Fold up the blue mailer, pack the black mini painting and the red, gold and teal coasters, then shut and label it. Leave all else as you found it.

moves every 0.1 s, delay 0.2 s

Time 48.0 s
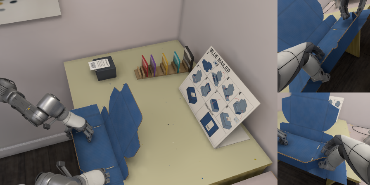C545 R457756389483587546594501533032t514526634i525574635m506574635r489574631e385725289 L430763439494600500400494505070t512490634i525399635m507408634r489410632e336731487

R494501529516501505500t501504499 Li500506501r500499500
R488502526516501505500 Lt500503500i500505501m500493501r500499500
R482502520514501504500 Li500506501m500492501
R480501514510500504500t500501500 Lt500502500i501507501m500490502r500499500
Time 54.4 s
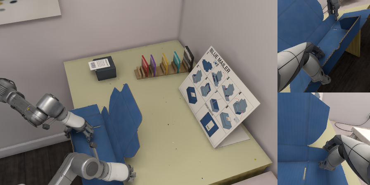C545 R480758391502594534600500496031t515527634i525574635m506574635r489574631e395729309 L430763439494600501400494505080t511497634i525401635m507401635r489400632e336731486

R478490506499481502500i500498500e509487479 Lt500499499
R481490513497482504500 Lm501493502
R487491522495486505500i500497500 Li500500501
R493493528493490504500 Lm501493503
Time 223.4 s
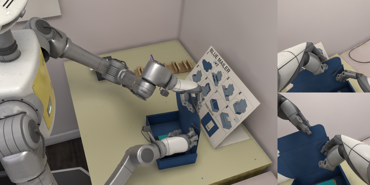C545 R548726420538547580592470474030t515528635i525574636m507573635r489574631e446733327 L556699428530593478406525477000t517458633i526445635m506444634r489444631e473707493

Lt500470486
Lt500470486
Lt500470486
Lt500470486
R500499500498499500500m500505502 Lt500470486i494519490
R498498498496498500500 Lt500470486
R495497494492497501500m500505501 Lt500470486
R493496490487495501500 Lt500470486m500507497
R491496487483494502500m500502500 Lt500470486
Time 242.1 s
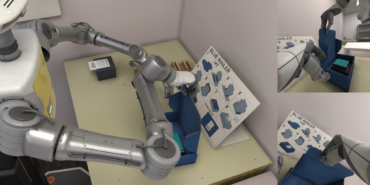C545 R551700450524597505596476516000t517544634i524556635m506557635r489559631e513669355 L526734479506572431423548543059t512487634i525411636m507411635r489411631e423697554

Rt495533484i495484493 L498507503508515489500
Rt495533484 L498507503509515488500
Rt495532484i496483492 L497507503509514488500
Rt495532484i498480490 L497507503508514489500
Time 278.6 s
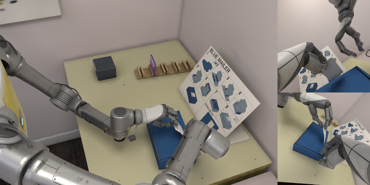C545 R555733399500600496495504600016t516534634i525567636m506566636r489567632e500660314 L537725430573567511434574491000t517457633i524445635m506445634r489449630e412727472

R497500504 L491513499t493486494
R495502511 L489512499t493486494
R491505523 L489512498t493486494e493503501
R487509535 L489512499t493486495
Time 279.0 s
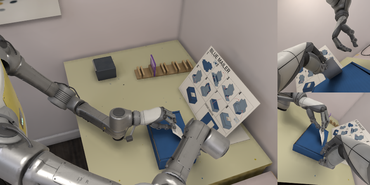C545 R554733400500600496495504600016t516534634i525567636m506566636r489567632e501661315 L535731430574567508433574494000t517457633i524445635m506445634r489449630e408729473

R485510539 L490513499t493486495
R486510535 L490514499t493486495
R490506524 L491513498t493485494
R494503514 L492512498t493485494
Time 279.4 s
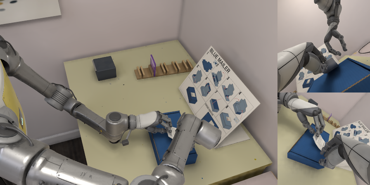C545 R550737414500600496494504600016t516534634i525567636m506566636r489567632e502665324 L531736429574567508433574494000t517457633i524445635m506445634r489449630e404731473

R495503510 L493510499t493485494
R494506513 L495507500t493485494
R493509518 L497504501t493485494
R493510520 Lt493485494
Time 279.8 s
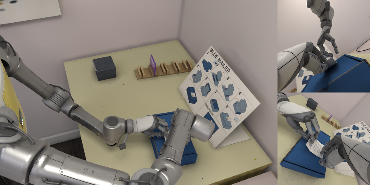C545 R548739419500600496495504600016t516534634i525567636m506566636r489567632e503666327 L529741428574567508433574494000t517457633i524445635m506445634r489449630e402732472

R493511517 Lt493485494
R495511510 Lt493485494
R497510505 Lt493485494
R498507502 Lt493485494
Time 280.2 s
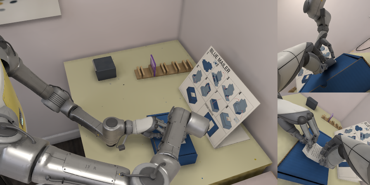C545 R545744427500600496494504600016t516534634i525567636m506566636r489567632e503670334 L528742429574567508433574494000t517456633i524445635m506445634r489449630e402732472

R498504501 Lt493485494
R498503500 Lt493485494
Rm501501500 Lt493485494
Rm501502500 Lt493485494
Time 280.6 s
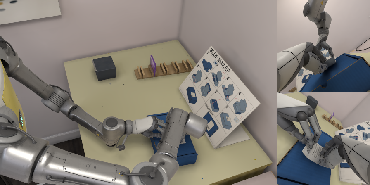C545 R545746428500600497494503600015t516534634i525566635m506566635r489567632e503671334 L528742429574567508433574494000t517456633i524445635m506445634r489449630e402732472

Lt493485494
Ri501502501 Lt493485494
Ri501503501 Lt493485494
Lt493485494
Lt493485494
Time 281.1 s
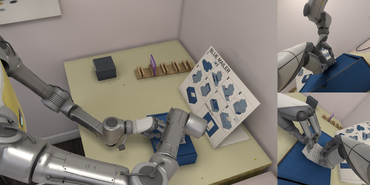C545 R545746428500600497495503600015t516534634i525565635m507567635r489567632e503672334 L528742429574567508433574494000t517456633i524445635m506445634r489449630e402732472

Lt496493497i500504498m500503498
Ri500504501 Lt500499500i500501500m500501500
Lt500501500i500499500m500499500r500499500
Rm499501501 Lt500501500
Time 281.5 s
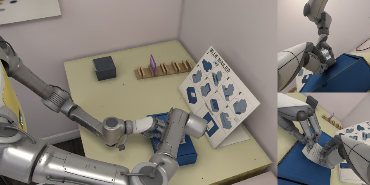C545 R545746428500600497495503600016t516534634i525565635m507567635r489567632e503672334 L528742429574567508433574494000t517457633i525444635m506445634r489449630e402732472

Ri501504501 Lt500501500i500499500m500499500r500498500
Lt500501500i500498500m500498500r500498500
Ri501505501 Lt499506500i500495500m500495500r500494500
Lt498510500i500491500m500491500r500491501
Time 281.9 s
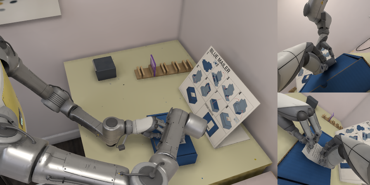C545 R545746428500600497494503600016t516534634i525566635m506567635r489567632e503672334 L528742429574567508433574494000t517458633i524443635m506443634r489447630e402732472

Lt498511501m500492501r500490501
Lt498510501r500491501
R498503500 L498500502t499507501m501498501r500494501
Lt499505501
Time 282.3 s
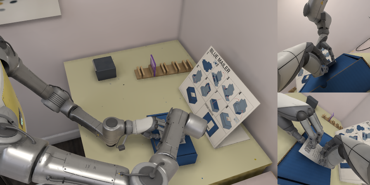C545 R545746428500600497494503600016t516534634i525566635m506567635r489567632e503672334 L528742428574567508433574494017t516468634i524434635m506435635r489436631e402732472

L497500502
Rm501501501 L497500501m500499500
Ri500503501 L498500500t500501500
L498500500t500499500
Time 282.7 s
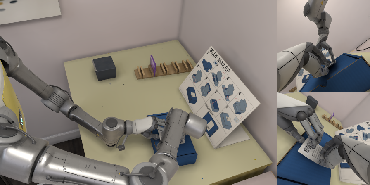C545 R545747428500600497494503600016t516534634i525567635m506566635r489567632e503672334 L528743429574567508433574494022t515472635i524434635m507434635r489433631e401732473

L497500500t500501500i500496500m500496500r500496500
Ri500502501 L497500500t500499500
L497500500t500498500
L496500500
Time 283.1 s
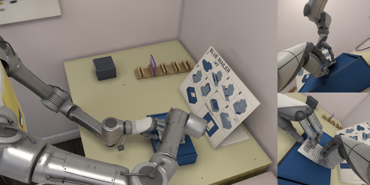C545 R545746428500600497494503600016t516534634i525568636m507566635r489567632e503672334 L527743428574567508433574494025t515472635i524431635m506431635r489430631e401733473

L495499500
L494499499
Ri500501501m500502501 L494499499t500502500i500497500m500497500r500497500
L494499500
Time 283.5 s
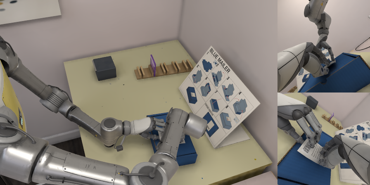C545 R545746428500600497494503600016t516534634i525567636m507566635r489567632e503672334 L525743428574567508433574494024t515470635i524430635m507429635r489429631e400733472

Ri500501500 L493498500r500497500
L493498499
L494498499t500501500e499500503
L494499499
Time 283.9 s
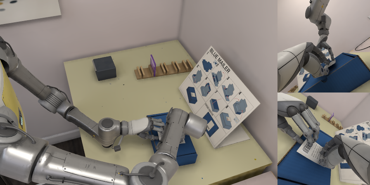C545 R545746428500600497494503600016t516534634i525567636m507566635r489567632e503672334 L523743428574567508433574494028t515472635i524427635m507427635r489426631e397734473

hold
Rm500503501 L497499499
hold
Ri500501500
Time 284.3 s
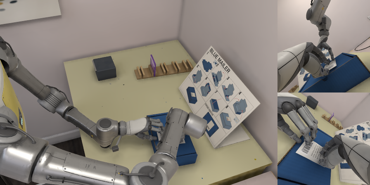C545 R545747428500600497494503600016t516534634i525567635m507566635r489567632e503672334 L522743427574567508433574494029t515472634i524427635m507427635r489426631e397734473

hold
Rm499502501
Ri500500501 L499499501
R499501499 L497498500t500503500i500497500m500497500r500497500
R498499499 L493496499t499506500i500493500m500494500r500494500
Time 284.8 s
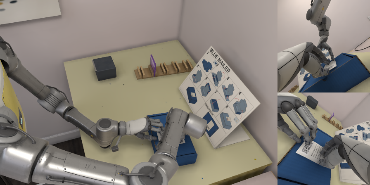C545 R545747428500600497494503600017t516534634i525567635m506567635r489567632e503672334 L521743427574567508433574494029t515472634i524427635m507427635r489426631e397734473

R496496498e501495499 L488492502t499509500i500490500m500491500r500491500
R492492497i500499499m501501500 L483487508t498511499i500489500m500489500r500489500
R486490497m501500500 L480482519t498510499i500491500m500490500r500490500
R479493496m501499499 L480480532r500494500e484498527
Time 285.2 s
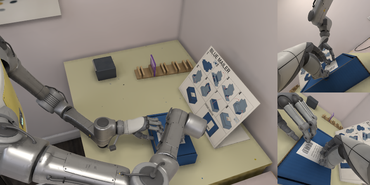C545 R544745427500600497495503600017t516534634i525567636m506569636r489567632e503670333 L517740428574567508433574494047t513481634i524417635m507418635r489417631e393735475

R478499496m500498500 L481479542e484494536
R483505497 L482477547e483491539
R489508499m500499500 L483478548e482489538
R495508499 L484479546e483487537
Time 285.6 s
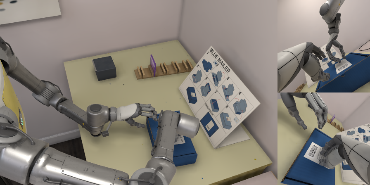C545 R537745426500600496495504600016t516534634i525566635m507567636r489567632e502669327 L510731444574567507433574494059t512487634i524412635m507411635r489411631e385733489

L486482539e486488532
R498498500 L489486527e490490523
R496494499 L493492516
R493491498
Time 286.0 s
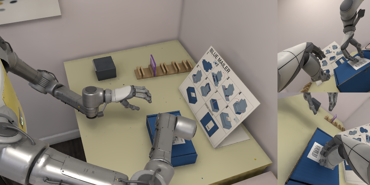C545 R535747426500600496494504600016t516534634i525566635m507566635r489567632e502670327 L504724460574567507433574494059t512487634i524412635m507411635r489411631e379729502

R487491497
R480494496 L499499499
R479501496
R483507496
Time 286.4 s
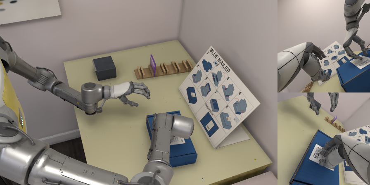C545 R531744425500600496495504600016t516534634i525566635m507566635r489567632e501669324 L504723462574567508433574494059t512487634i524412635m507411635r489411631e378728503

R490509498
R495508500
hold
R499497500
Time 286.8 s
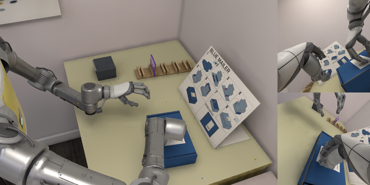C545 R526747424500600496495504600016t516534634i525566635m507566635r489567632e500671322 L504723462574567508433574494059t512487634i524412635m507411635r489411631e378728503

R499493501
R500490506
R500492512
R501496516
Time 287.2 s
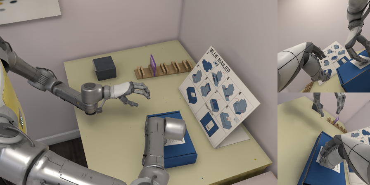C545 R526745425500600496494504600016t516534634i525566635m507566635r489567632e501670322 L504723462574567508433574494059t512487634i524412635m507411635r489411631e378728503

R501502515
R500507510e501503511
R499508504
hold
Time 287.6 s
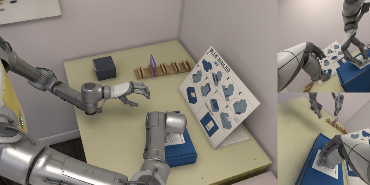C545 R527746431500600496494504600016t516534634i525566635m507566635r489567632e502671328 L504723462574567508433574494059t512487634i524412635m507411635r489411631e378728503

R498501499
hold
hold
hold
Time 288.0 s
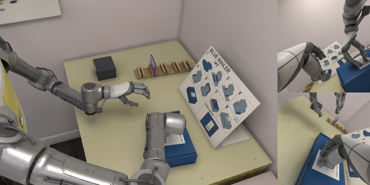C545 R527747431500600496494504600016t516534634i525566635m507566635r489567632e502672328 L504723462574567508433574494059t512487634i524412635m507411635r489411631e378728503

R500496500
R502492500
R508489502
R516490504
R525493506
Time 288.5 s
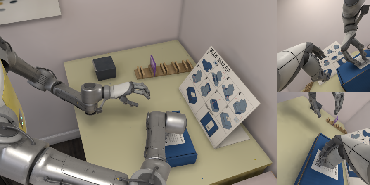C545 R529745431500600496495504600016t516534634i525566635m507567635r489567632e502670329 L504723462574567508433574494059t512487634i524412635m507411635r489411631e378728503

R530496506
R527501506
R520504504
R510507502
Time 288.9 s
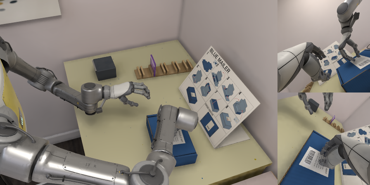C545 R540744433499600496494504600016t516534634i525566635m507567635r489567632e503670336 L504723462574567508433574494059t512487634i524412635m507411635r489411631e378728503

R504507500
R500504500
R499497500
R499488499
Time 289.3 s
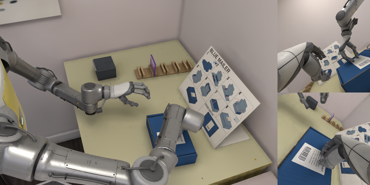C545 R543746434500600496494504600016t516534634i525566635m507566635r489567632e503672339 L504723462574567508433574494059t512487634i524412635m507411635r489411631e378728503

R498478497t500498500i500502500m500502500r500502500
R495469490t499495500i500506500m500506500r500505500e503480485
R492464483t499492500i500509500m500509500r500509500
R489460474t498490500i500511500m500511500r500510500
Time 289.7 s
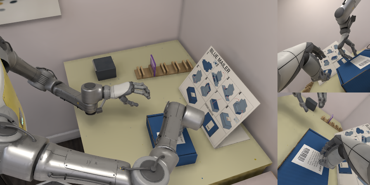C545 R543739432500600496495504600020t516533634i525568635m507569635r489569632e504667335 L504723462574567508433574494059t512487634i524412635m507411635r489411631e378728503

R487459469t498489500i500511500m500511500r500511500
R487462468t499491500i500509500m500509500r500509500
R488467473m500505500
R491477481
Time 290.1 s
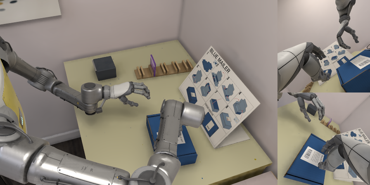C545 R538723421501600497495503600045t514521634i525581635m507582635r489582632e503657320 L504723462574567508433574494059t512487634i524412635m507411635r489411631e378728503

R495487490
R498494496
hold
hold
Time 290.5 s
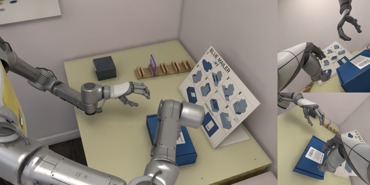C545 R536716415500600497494503600049t513518634i525584635m507584635r489584632e501653314 L504723462574567508433574494059t512487634i524412635m507411635r489411631e378728503

R498499500
hold
hold
hold
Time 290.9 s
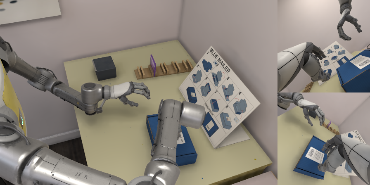C545 R536716415500600496495504600049t513518634i525584635m507584635r489584632e501653314 L504723462574567508433574494059t512487634i524412635m507411635r489411631e378728503

hold
hold
hold
hold
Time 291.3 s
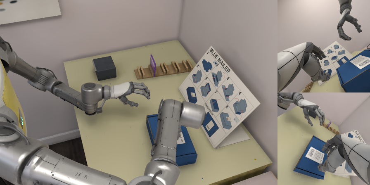C545 R536716415500600496495504600049t513518634i525584635m507584635r489584632e501653314 L504723462574567508433574494059t512487634i524412635m507411635r489411631e378728503

done
